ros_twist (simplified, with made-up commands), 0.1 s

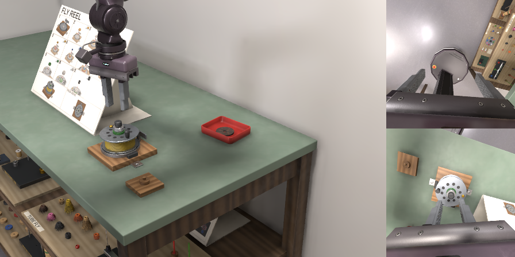R 360 -415 143, 0 -1 -100, 82 57 0, 36. L 272 142 191, 0 0 -100, 42 -91 0, 110. Base. Camera -707 -124 623, 81 -37 -45, -43 -90 -2

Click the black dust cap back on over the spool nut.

right_twist: {linear: {x: -0.097, y: -0.030, z: 0.151}, angular: {x: 0.00, y: 0.00, z: 0.00}}
right_gripper: {position: 0.076}
left_twist: {linear: {x: 0.000, y: 0.000, z: 0.000}, angular: {x: 0.00, y: 0.00, z: 0.00}}
left_gripper: {position: 0.110}
cmd_vel: {linear: {x: 0.000, y: 0.000}, angular: {z: 0.00}}
